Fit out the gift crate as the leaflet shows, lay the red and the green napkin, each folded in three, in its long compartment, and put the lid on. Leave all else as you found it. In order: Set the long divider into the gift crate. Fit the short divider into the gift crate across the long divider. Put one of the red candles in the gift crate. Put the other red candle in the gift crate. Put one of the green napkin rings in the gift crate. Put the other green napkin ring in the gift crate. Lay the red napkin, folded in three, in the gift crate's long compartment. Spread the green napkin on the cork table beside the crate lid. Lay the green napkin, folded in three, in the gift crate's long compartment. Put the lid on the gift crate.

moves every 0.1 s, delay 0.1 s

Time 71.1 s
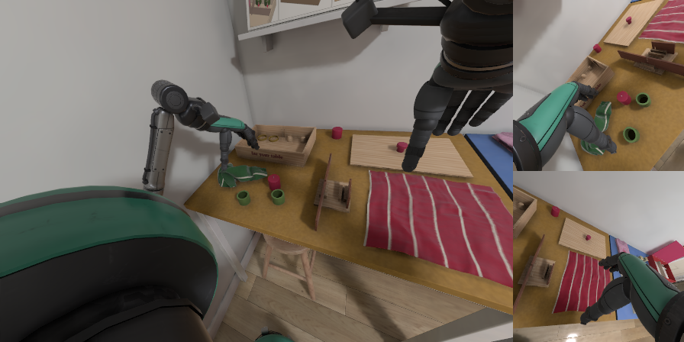C539 R556546307500600500571500570096t515488623i521606624m504606625r487607622l472604602e590517225 L476567349500600500428500430096t515512623i521394624m504394625r487393622l472396602e416582302 E547529

hold
R499495499e498493499 L500496500
R499487499e496480494 L499487499e499489499
R499477499501500499500e493467491 L498478499501500499500e499480497
R498473498e492464490 L498473499e498474497
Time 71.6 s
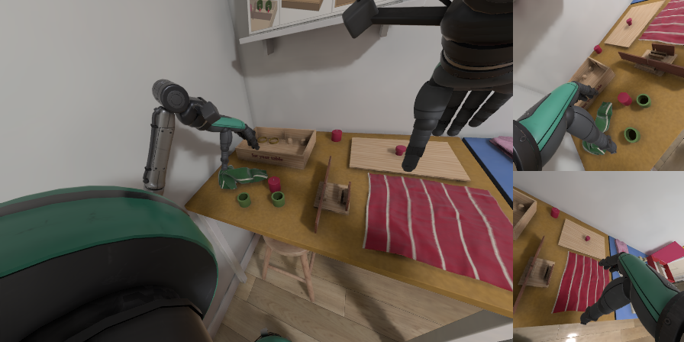C538 R557545307501600500572500570096t515488623i521606624m504606625r487607622l472604602e590517224 L477566350500600500428500430096t515512623i521394624m504394625r487393622l472396602e417583303 E547529

R499474499e492466491 L500475499e497473498
R501479500e493471492 L501479500e497475498
R502487501e495476493 L501486501499500501500e497479495
R502496502499500501500e497486496 L501495501e499488495
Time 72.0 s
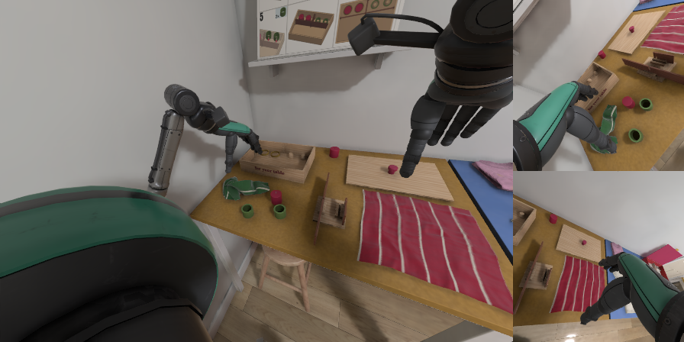C536 R561547311501600500572499570096t515488623i521606624m504606625r487607622l472604602e591514225 L482568355501600501428501431096t515512623i521394624m504394625r487393622l472396602e420584307 E547529

hold
hold
hold
hold
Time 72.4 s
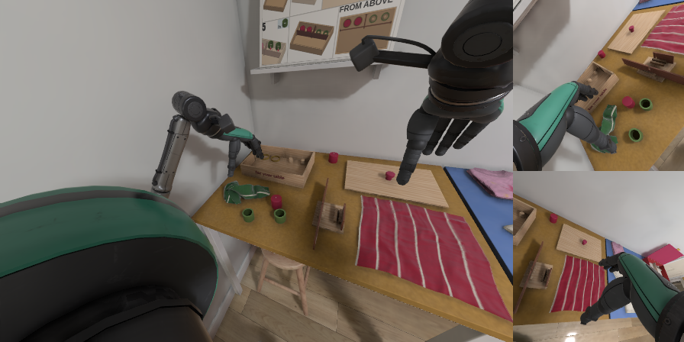C536 R562550312500600499572500569096t515488623i521606624m504606625r487607622l472604602e591514224 L483571356500600500428500431096t515512623i521394624m504394625r487393622l472396602e421584307 E547529

hold
R498500499501500501500
R494502501501500504500
R489506503502499509500
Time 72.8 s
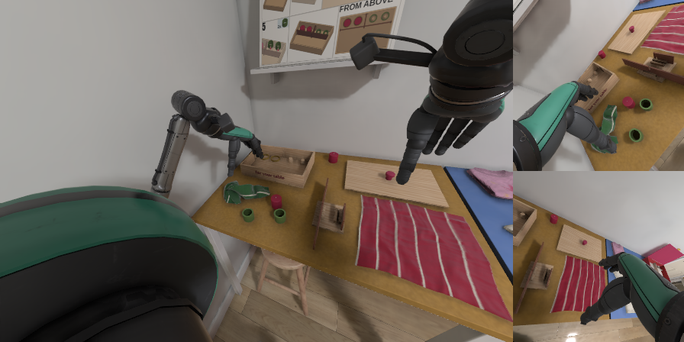C536 R562550312499600500572500570096t515488623i521606624m504606625r487607622l472604602e591514224 L483570356500600500428500431096t515512623i521394624m504394625r487393622l472396602e421584307 E547529

R481508505503498515500
R474509505504498521500e506514499
R467507506505499526500e506516499
R461505506505500531500e507522499
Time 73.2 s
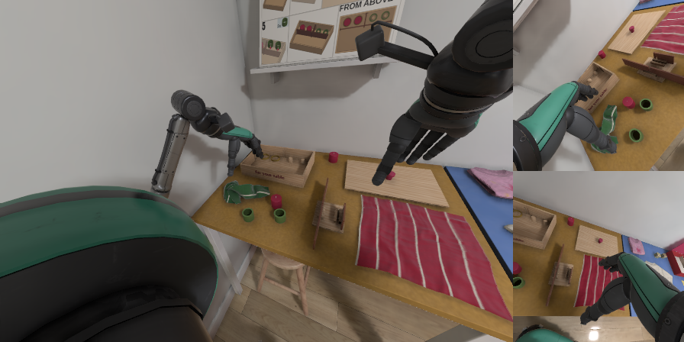C536 R552553314476597504569514571096t515488623i521606624m504606625r487607622l472604602e592518224 L483570355500600500428500431096t515512623i521394624m504394625r487393622l472396602e421584307 E547529

R457499505505501537500e508527498
R455492504505503543500e509532496
R457481504504505549500e508536495
R463470503502507554500e507539493
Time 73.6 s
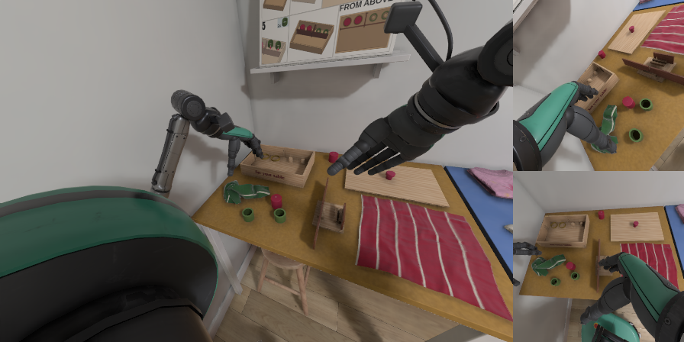C536 R532551317429569512554544572096t515488623i521606624m504606625r487607622l472604602e596529224 L483570355500600500428500431096t515512623i521394624m504394625r487393622l472396602e421584307 E547529

R473458503500509559500e506542490
R489449503498511563500e505545486
R509443504496513567500e503548483
R533442504493514571500e500549480
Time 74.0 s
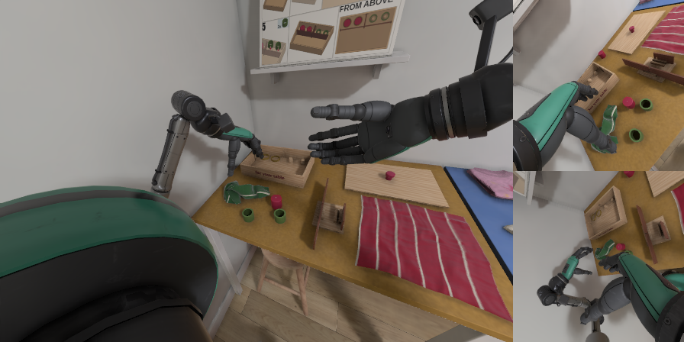C536 R522530319403493525511574566096t515488623i521606624m504606625r487607622l472604602e598545220 L483570356500600500428500431096t515512623i521394624m504394625r487393622l472396602e421584307 E547529

R556448504491514573500e497549478
R575459503490514573500e495547476
R587476500490514571500e492544475
R593494497491514569500e490540473
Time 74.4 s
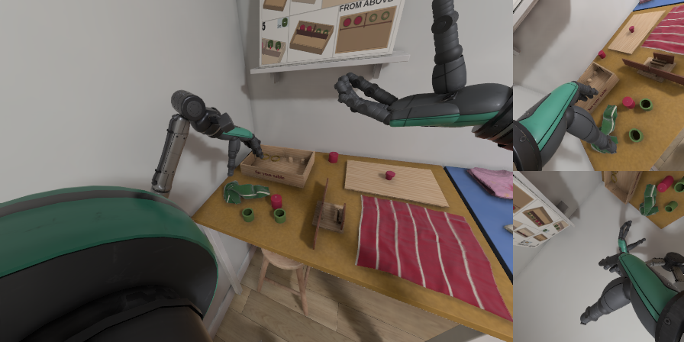C536 R548507321460421547450561561096t515488623i521606624m504606625r487607622l472604602e598564211 L483570356500600500428500431096t515512623i521394624m504394625r487393622l472396602e421584307 E547529

R596512492492514568500
R596532486492514567500
R593550481492515566500
R586567475492516565500e485527470
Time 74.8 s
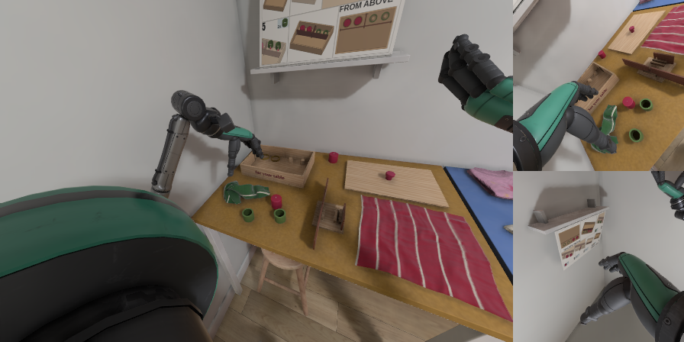C536 R591515318548432556428507569096t515488623i521606624m504606625r487607622l472604602e593579200 L483570356500600500428500431096t515512623i521394624m504394625r487393622l472396602e421584307 E547529

R575581468492517563500e485524469
R561590460493518561500e484522469
R546595454493519559500e483519470
R533595450492520557500e485514471
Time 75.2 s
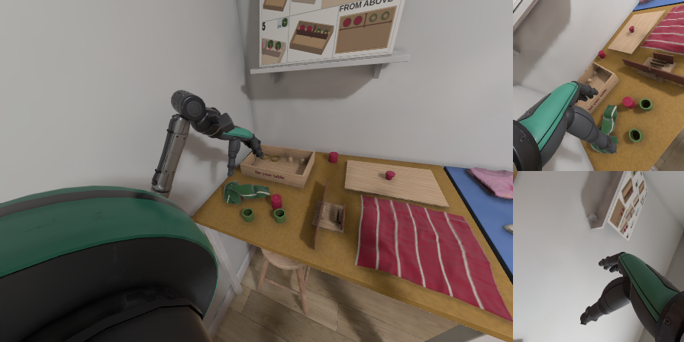C536 R622552303591505542463463585096t515488623i521606624m504606625r487607622l472604602e588589187 L483570356500600500428500431096t515512623i521394624m504394625r487393622l472396602e421584307 E547529

R521586449493520555500e491506474
R512567455494517549500e498499479
R506543465497513541500e505493485
R503525474499510535500e508490490
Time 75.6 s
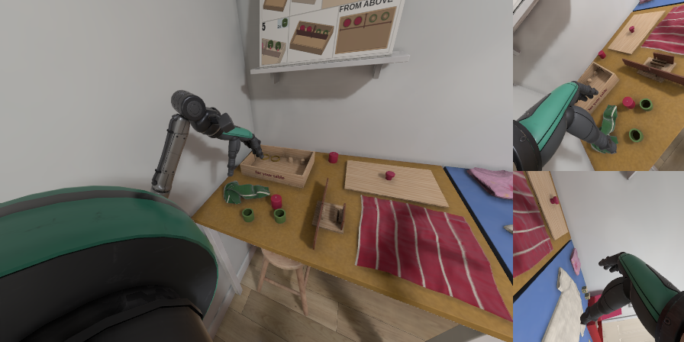C536 R629586283570569517515463592096t515488623i521606624m504606625r487607622l472604602e584592176 L483570356500600500428500431096t515512623i521394624m504394625r487393622l472396602e421584307 E547529

R501514479500508530500e509489492
R499506482500506526500e509489493
R497503484500505523500e509490494
R496501486500505520500e508491495
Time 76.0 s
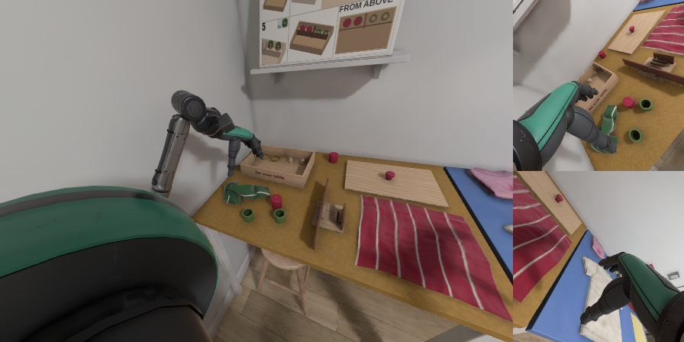C536 R628593274537592511538474589096t515488623i521606624m504606625r487607622l472604602e587588171 L483570356500600500428500431096t515512623i521394624m504394625r487393622l472396602e421584307 E547529

R495499488500504518500e506492495
R495498490500503515500e505492496
R495497492500503512500e504494497
R496497493500502510500e503495498
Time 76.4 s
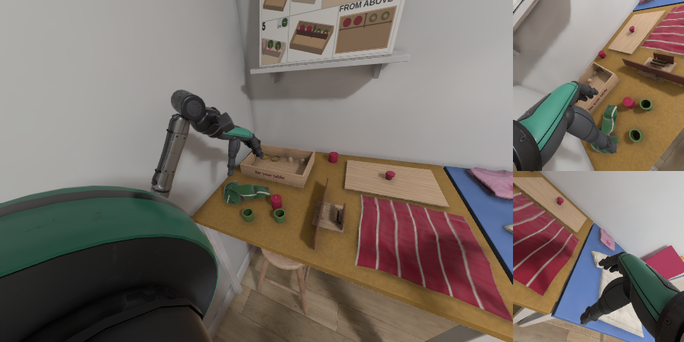C536 R625593269514599509548485586096t515488623i521606624m504606625r487607622l472604602e590585169 L483570356500600500428500431096t515512623i521394624m504394625r487393622l472396602e421584307 E547529

R497497495500501507500e502496498
R498498497500501504500
hold
R500500499500500501500
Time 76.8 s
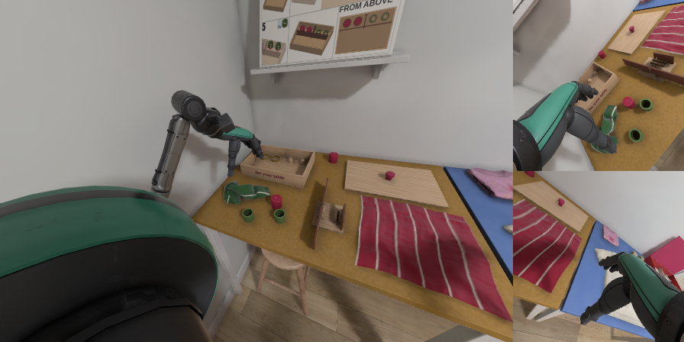C536 R624592267506599509552489585096t515488623i521606624m504606625r487607622l472604602e590583168 L483571356500600500428500431096t515512623i521394624m504394625r487393622l472396602e421584307 E547529

R500499500
hold
hold
B502499502
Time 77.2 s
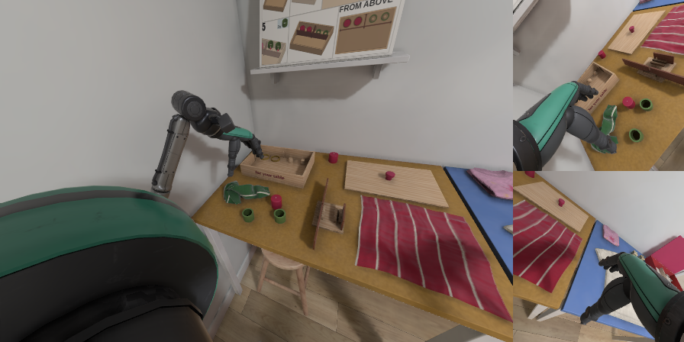C536 R624592267505599509552490585096t515488623i521606624m504606625r487607622l472604602e591583168 L483571356500600500428500431096t515512623i521394624m504394625r487393622l472396602e421584307 E547529

B508497507
B515495514
R502502501 B522493520
B529491525
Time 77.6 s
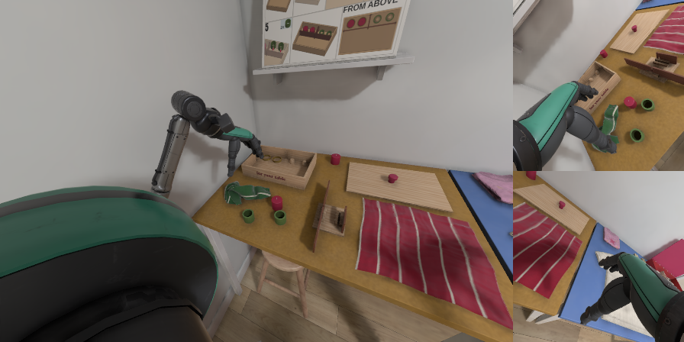C536 R624592267505599509551489585096t515488623i521606624m504606625r487607622l472604602e590583167 L483570356500600500428500431096t515512623i521394624m504394625r487393622l472396602e421585307 E547529

B534490530
B538489534
B540488536
B542487537
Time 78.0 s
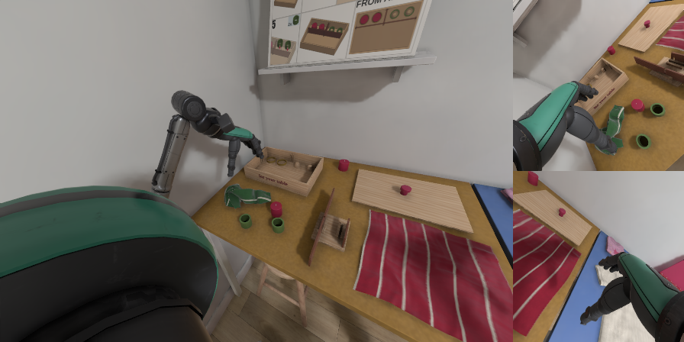C536 R624592267505599509551489585096t515488623i521606624m504606625r487607622l472604602e588583166 L483570356500600500428500431096t515512623i521394624m504394625r487393622l472396602e420584307 E547529

B542487538
B541488537
B539488535
B535489531
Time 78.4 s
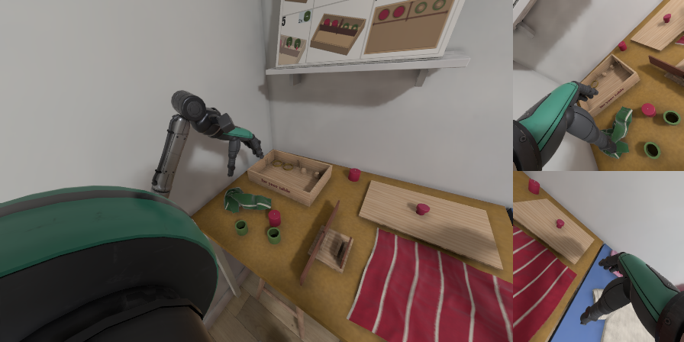C536 R624593267505599509552490585096t515488623i521606624m504606625r487607622l472604602e588583166 L483570356500600500428500431096t515512623i521394624m504394625r487393622l472396602e420584307 E547529

B530491527
B524493522
B517495516
B510497509
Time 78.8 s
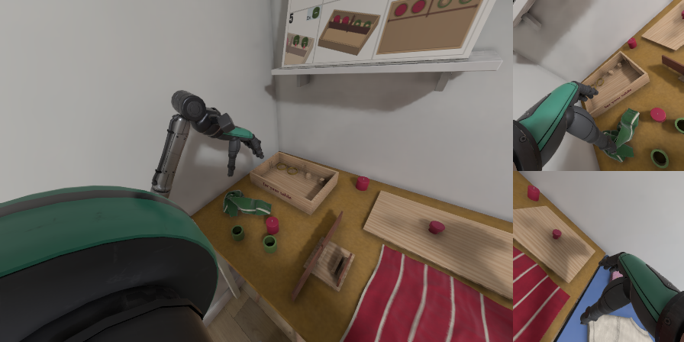C536 R624593267505599509551490585096t515488623i521606624m504606625r487607622l472604602e589583167 L483571356500600500428500431096t515512623i521394624m504394625r487393622l472396602e420584307 E547529

hold
hold
hold
hold
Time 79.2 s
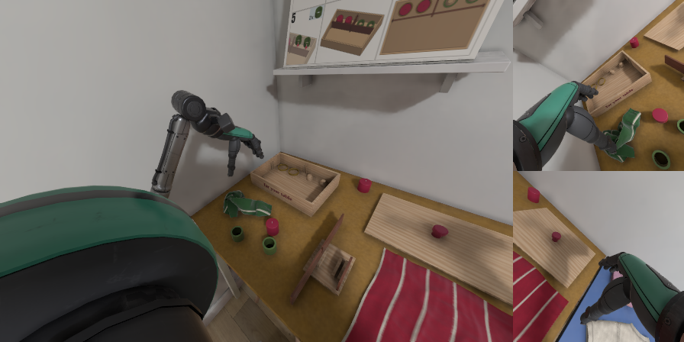C536 R624592267505599509551490585096t515488623i521606624m504606625r487607622l472604602e591583168 L483570356500600500428500431096t515512623i521394624m504394625r487393622l472396602e421584307 E547529

hold
E499500
E486499
E458496
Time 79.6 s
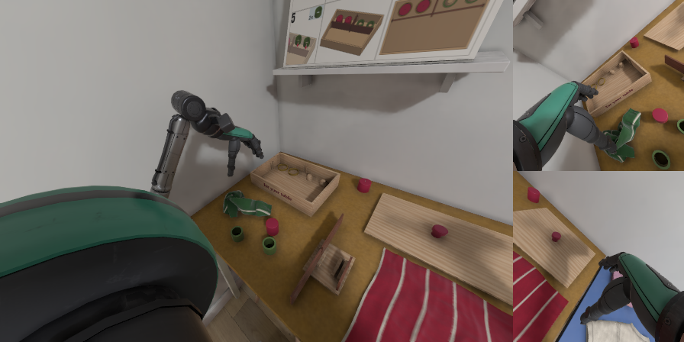C536 R624592267505599509551490585096t515488623i521606624m504606625r487607622l472604602e591583168 L483571356500600500428500431096t515512623i521394624m504394625r487393622l472396602e421584307 E547529

E424493
E399491
E392490
E408491
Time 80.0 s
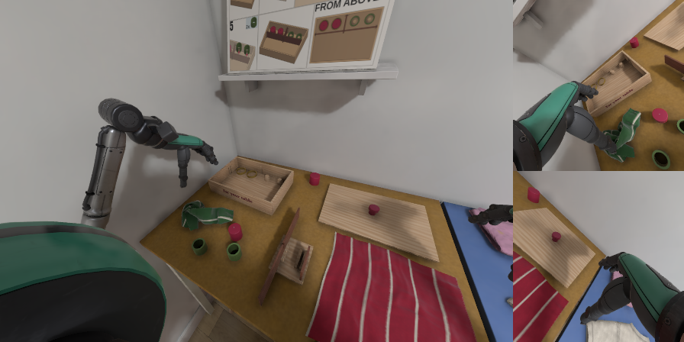C536 R606592302502599510524490597096t515488623i521606624m504606625r487607622l472604602e604583198 L445570345500600500452500412096t515512623i521394624m504394625r487393622l472396602e401584279 E529528

E440494
hold
hold
hold
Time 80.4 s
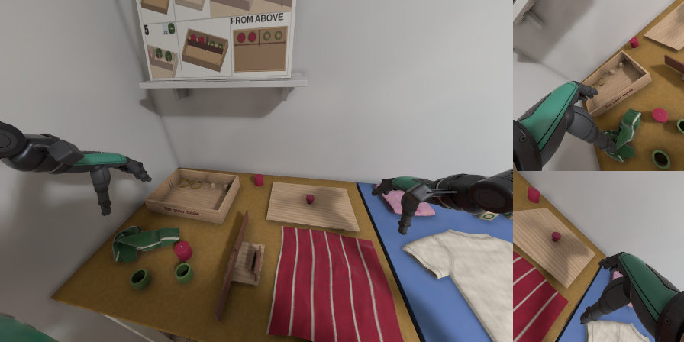C536 R583592327500599510498490599096t515488623i521606624m504606625r487607622l472604602e608583225 L417571327500600500476500403096t515512623i521394624m504394625r487393622l472396602e390585252 E514526

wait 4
Lr500502500
Li501500500m501500500r500520501l501508504
Li502500500r501552487l503537506
Lm502500500r502562458l507561486
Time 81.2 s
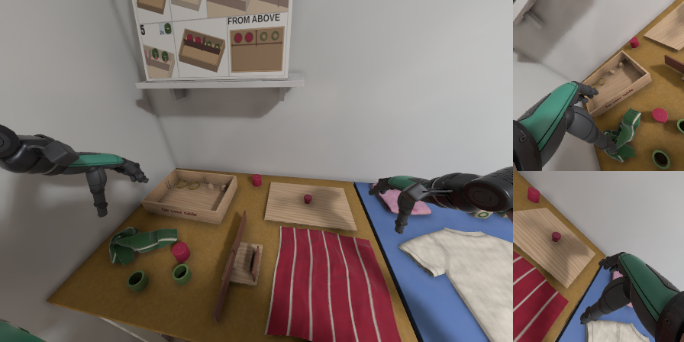C536 R582593327499599510497490599096t515488623i521606624m504606625r487607622l472604602e608583226 L416571326500600500476500403096t515512623i522395624m504394625r487406623l472401605e390585251 E514526

Li502500500r502543447l506554460
Lr502515460l505528455
Lr501502486l501504473
Lr500500498l500500491
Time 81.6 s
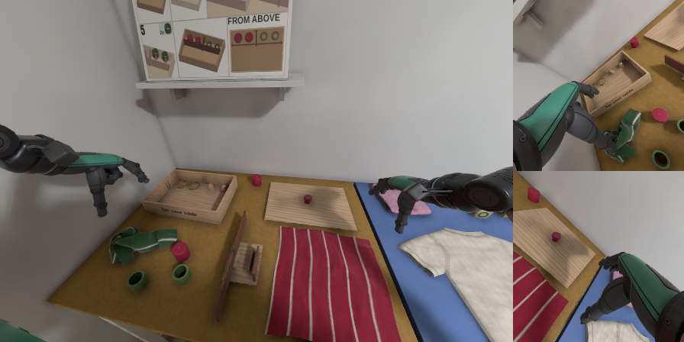C536 R582593327499599510497490599096t515488623i521606624m504606625r487607622l472604602e608583226 L416571326500600500476500403096t515512623i524395624m506394625r490460570l479462567e390585251 E514526

L501500500t500498501i500506501m500503500r500500497l500499495
L504502499500503500500t500492501i500511501m500508500e499499497
L510504497500507500500t500489501i500514501m500512500e496498493
L518509494500512500500t500488501i500512500m500512500e493495488
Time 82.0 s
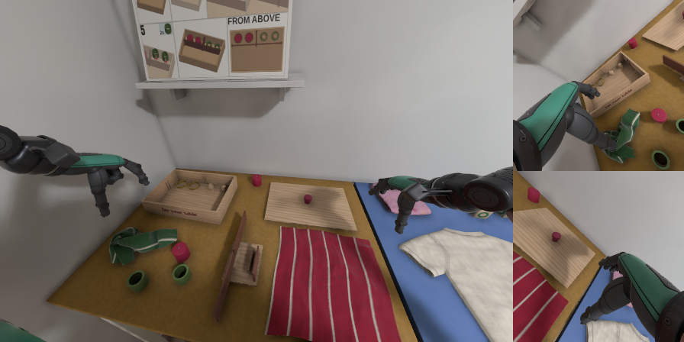C536 R582593327499599510498489599096t515488623i521606624m504606625r487607622l472604602e608583226 L417571326500600500474500404090t515507624i524403626m506399625r490460567l479461560e390585251 E514526

L525513492500516500500t500488500i500511500m500512500e491493485
L528515491500519500500t500488500i500511500m500512500e494496488
L529515491500521500500t500488500i500511500m500512500
L530516491500521500500t500488500i500512500m500512500
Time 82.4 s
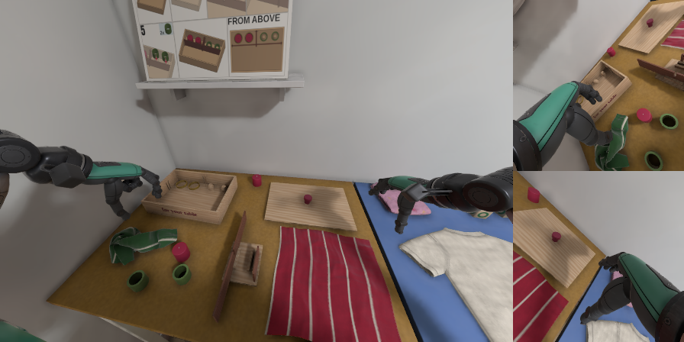C536 R582593327499599510497490599096t515488623i521606624m504606625r487607622l472604602e608583226 L428577323500600500451500413061t515492624i524418626m506415625r490460566l479461560e387582246 E514526

L530515491500521499500t500489500i500512500m500512500
L529515491500521499500t500490500i500513500m500512500
L529515491500521499500t500491500i500506500m500512500
L528515492500521500500t500490500i500506500m500505500
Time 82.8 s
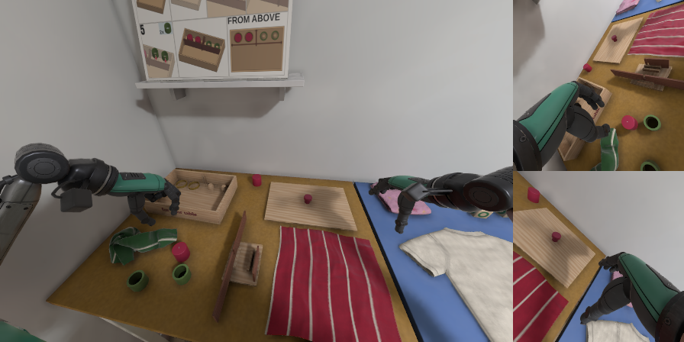C536 R582592327499599510497489599096t515488623i521606624m504606625r487607622l472604602e608583226 L440583319500600500427500431033t515479625i524433626m506430625r490460566l479461560e388584246 E514526

L528515492500521500500t500496500m500505500
L528515492500521500500t500496500
L529515491500521499500t500497499i500502499m500502499
L529515491500521499500t500490497i499504498m500505498r500499498l500500498
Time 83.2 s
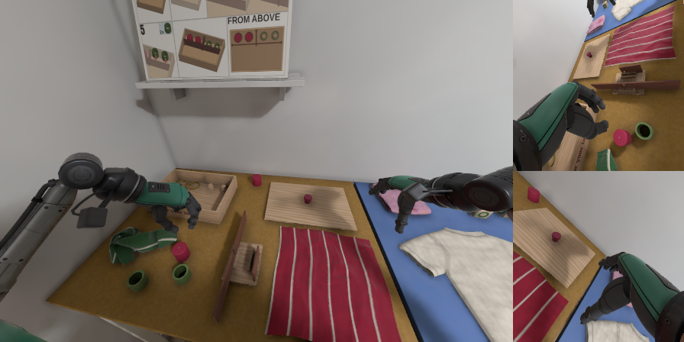C536 R582592327500599510498490599096t515488623i521606624m504606625r487607622l472604602e608583226 L452590315499600500410500457021t515472625i524437626m506436625r490460566l479461560e388583248 E514526

L529515491500521500500t500499500i500500499m500501500r500499500l501500500
L529515491500520500500t500495499i500502500m500503500r500500499l500500499
L530515491500520499500t501493498i500503499m500504499r500500497l500500498e510503518
L530516491500521499500t500502501i500498501m500498501r500500501l500500501e514507519
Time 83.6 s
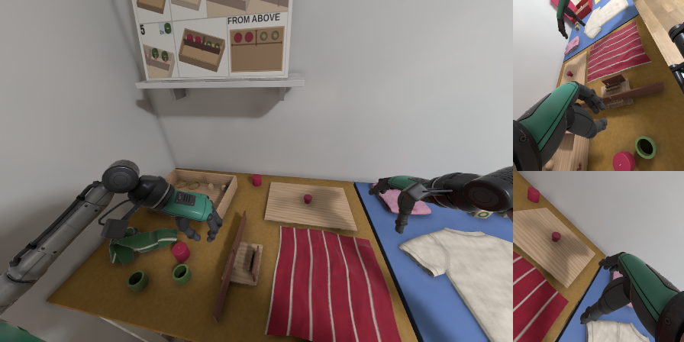C536 R582592327500599510498490599096t515488623i521606624m504606625r487607622l472604602e608583226 L465596311499600500401499486012t515467623i524439625m506439625r490460565l479461559e389581255 E514526

L529517492500520500500m500497501
L524516493499517500500r500500502l500500502
L517513495500513499500
L509507497500507499500
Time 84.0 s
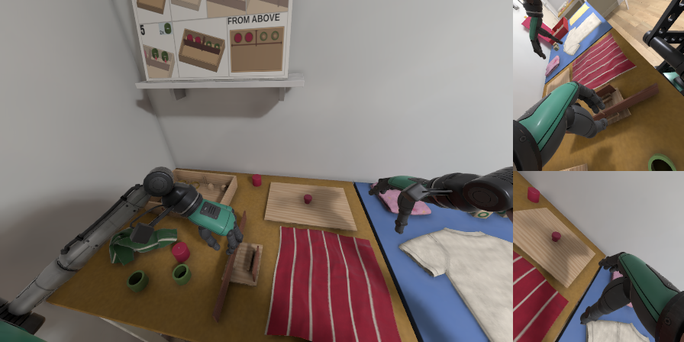C536 R582593327500599510498490599096t515488623i521606624m504606625r487607622l472604602e608583226 L476603308499600500401500513017t515469624i524437625m506437625r490460566l479461560e394584262 E514526

hold
hold
L500500500500500500500
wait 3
L503510497
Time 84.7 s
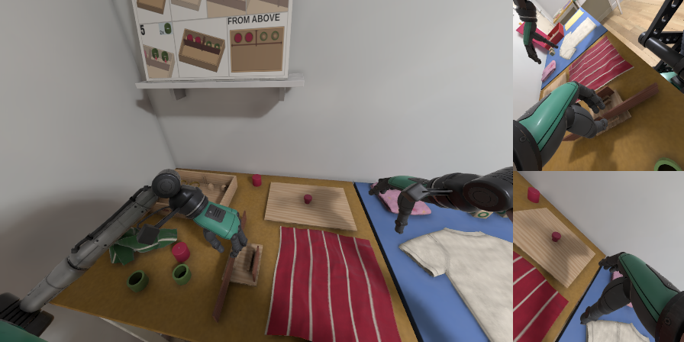C536 R582593327499599510498490599096t515488623i521606624m504606625r487607622l472604602e608583226 L477604308500600500401500517018t515470625i524437625m506437625r490460566l478461560e396585264 E514526

L506520495
L506522496
L502517498
L500510500
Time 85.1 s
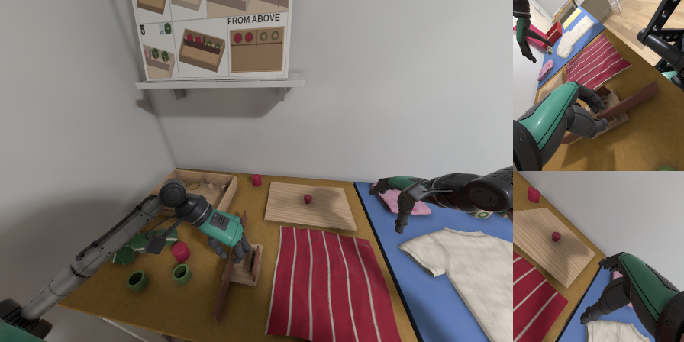C536 R582593327499599510497490599096t515488623i521606624m504606625r487607622l472604602e608583226 L479610306500600500401500517018t515470625i524437625m506437625r490460566l478461560e397587262 E514526

hold
hold
hold
Lt500494500i500505500m500505500
hold
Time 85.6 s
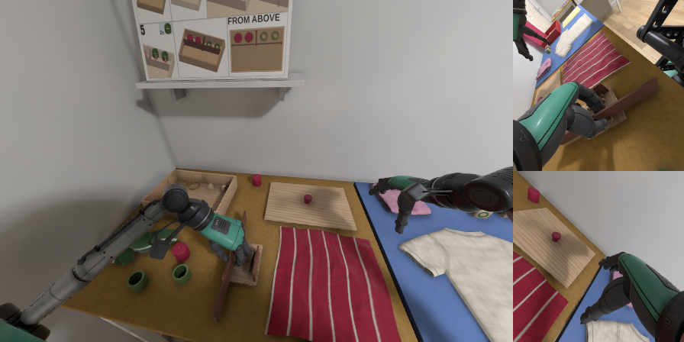C536 R582593327499599510497490599096t515488623i521606624m504606625r487607622l472604602e608583226 L479613306500600500401500517017t515470625i524437625m506437625r490460566l478461560e397588261 E514526

Lt500494500i500506500m500505500
Lt500495500i500506500m500505500
Lt500495500i500506500m500505500
Lt500495500i500506500m500505500
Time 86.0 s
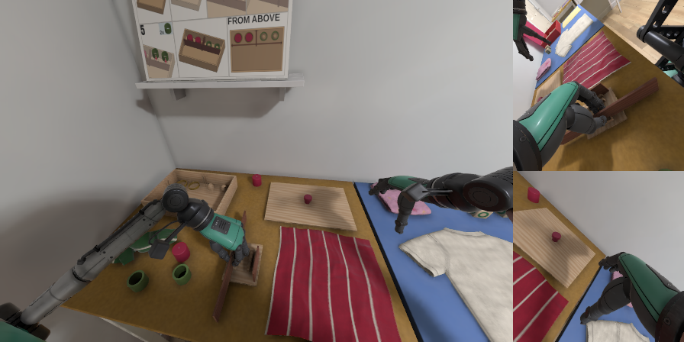C536 R582593327499599510497490599096t515488623i521606624m504606625r487607622l472604602e608583226 L479613306500600500401500517003t515463625i524444626m506444626r490460566l478461560e397588261 E514526

L500494499t500498499i500502499m500501499
L500484499t500493497i499503498m500502498r500500499l501500499
L500473500t501488495i498504497m500504497r500500497l501500497
L500463501t501487495i498505498m500505497
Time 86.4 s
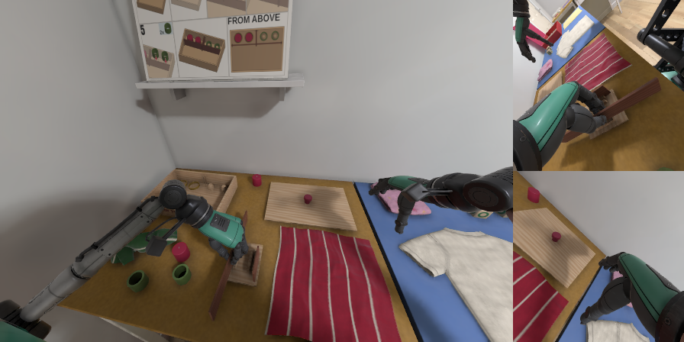C536 R582593327499599510497490599096t515488623i521606624m504606625r487607622l472604602e608583226 L479609306500600500401500517001t515462624i524446625m506445625r490460565l479461559e397587262 E514526

L496461508500496500500i499506498m500506497r500500497l501500497
L488467522500488500500r500500497l501500497
L481479535500481500500t501490497
L477490542500477500500r500500497l500500498
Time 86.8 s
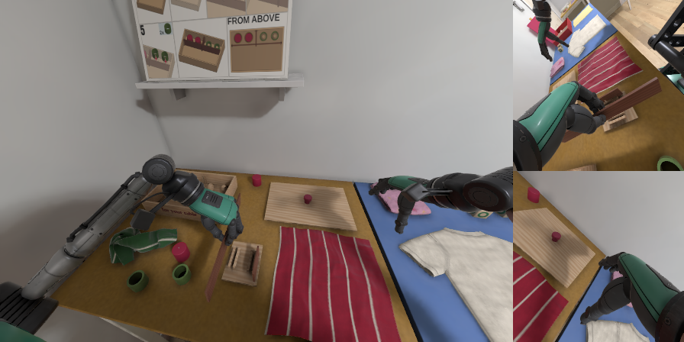C536 R582593327499599511498489599096t515488623i521606624m504606625r487607622l472604602e608583226 L476595312500600500400500506000t515461624i524446625m507445625r490460561l479461555e396583268 E514526

L475497544500475500500r500500497l500500498e497498499
L476499544500474500500
L477500543500474500500t502489496r500499498l500499498
L477499543501474500500
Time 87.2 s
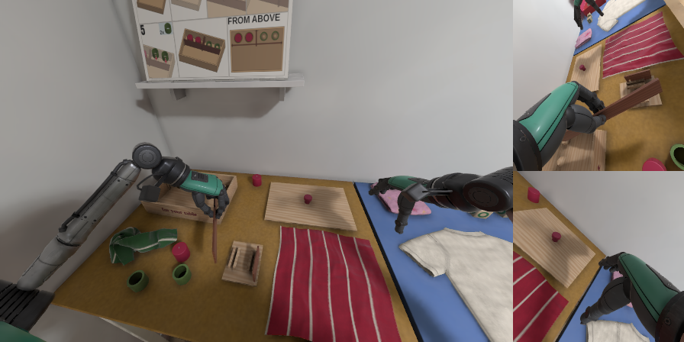C536 R582593327499599510497489599096t515488623i521606624m504606625r487607622l472604602e608583226 L466593331500600499405500470000t515461624i524446625m507445625r491460558l479461553e396582268 E514526

L476500542501474500500
L477500542501474500500r499499499l500499499
L477500542501474501500
L477500542501474501500
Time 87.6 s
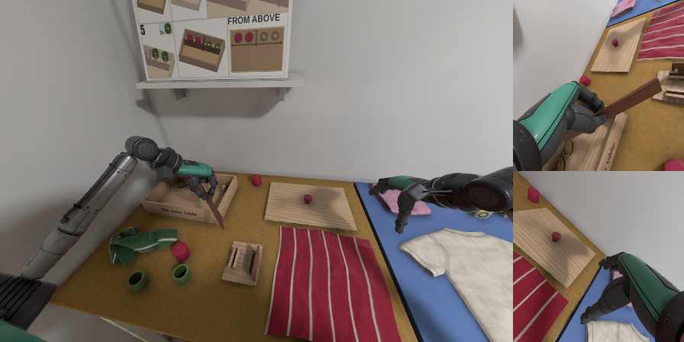C536 R582592327499599511497489599096t515488623i521606624m504606625r487607622l472604602e608583226 L456593348501600499422500438000t515461624i524446625m507445625r490459557l479459552e396580271 E514526

L477500543501473500500r500499499l500499499
L477500544501473500500
L476500544500474501500
L475500545500474501500
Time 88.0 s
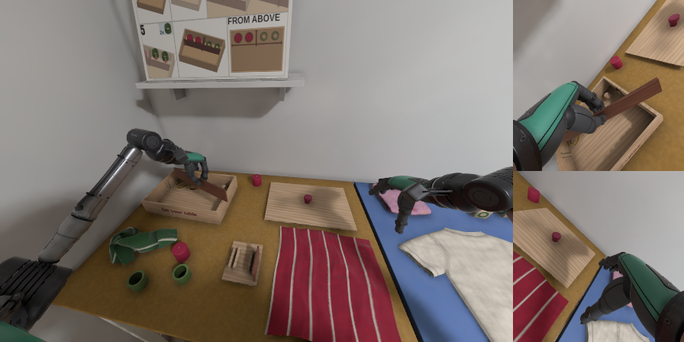C536 R582592327500599511498489599096t515488623i521606624m504606625r487607622l472604602e608583226 L447593366501600499451500413000t515461624i524446625m507445625r490458556l478458551e399578276 E514526

L478503540501477501500
L484509530501483501500
L491510517501490501500
L497506507
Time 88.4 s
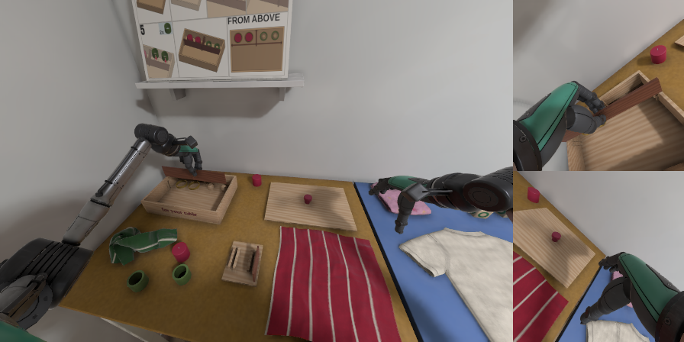C536 R582593327500599510498490599096t515488623i521606624m504606625r487607622l472604602e608583226 L438596381500600499478499403000t515461624i524446625m507445625r490458556l478458551e405576284 E514526

hold
hold
hold
hold
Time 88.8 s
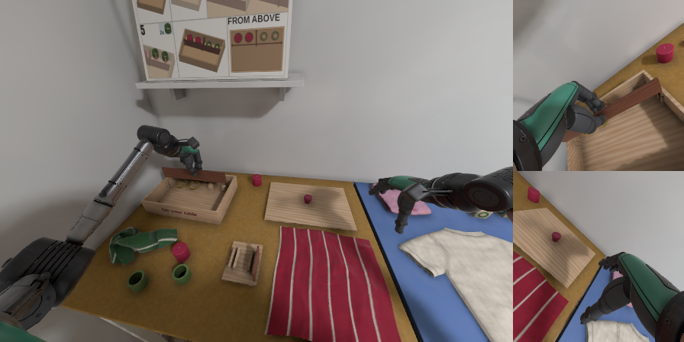C536 R582593327499599510497489599096t515488623i521606624m504606625r487607622l472604602e608583226 L438597382500600500479500402000t515461624i524446625m507445625r490458556l478458551e406576284 E514526

L501503500502498501500
L502507499504497502500
L502509498505497503500
L502507498505498502500
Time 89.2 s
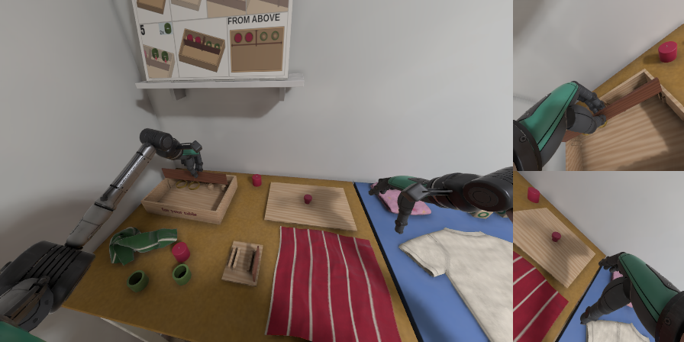C536 R582593327499599510497490599096t515488623i521606624m504606625r487607622l472604602e608583226 L439598382498600503482503402000t515461624i524446625m507445625r490458556l478458551e405578283 E514526

L501503499503499501500
Lt503489496r500499500
hold
hold
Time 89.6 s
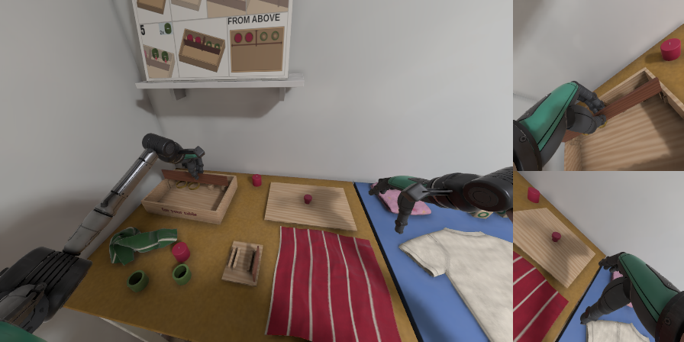C536 R582593327499599510497490599096t515488623i521606624m504606625r487607622l472604602e608583226 L439600382496600507483506402000t516461624i524446625m507445625r490458556l478458551e404579281 E514526

hold
L500505499
L500510499
L500512499
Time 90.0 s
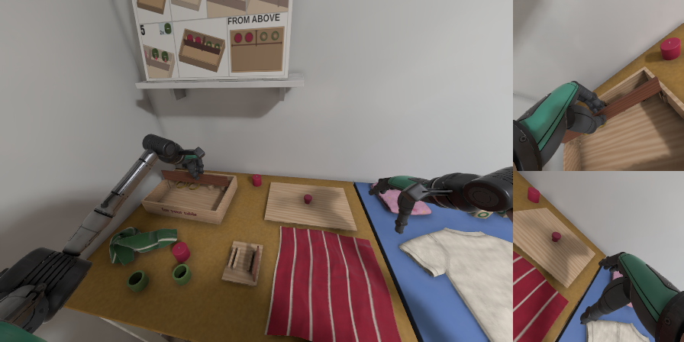C536 R582593327499599510497490599096t515488623i521606624m504606625r487607622l472604602e608583226 L439601382497600507483506402000t516461624i524446625m507445625r490457556l478458551e404579281 E514526

L500512500
L500512500
L500511500
hold
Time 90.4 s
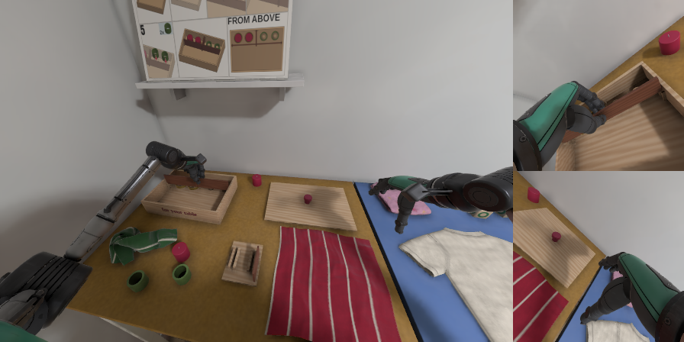C536 R582593327499599510497490599096t515488623i521606624m504606625r487607622l472604602e608583226 L439606382497600507483506402000t516461624i524446625m507445625r490457556l478458551e404581279 E514526

L500502499
hold
hold
hold
hold
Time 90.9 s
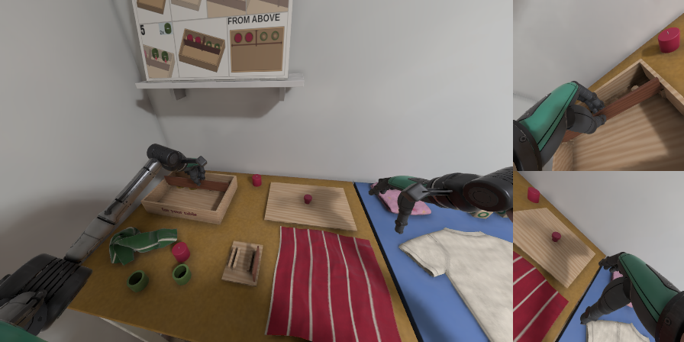C536 R582593327499599510497490599096t515488623i521606624m504606625r487607622l472604602e608583226 L439608381497600507483506402000t516461624i524446625m507445625r490457556l478458551e404582279 E514526

hold
L500498500
hold
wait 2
L499507500
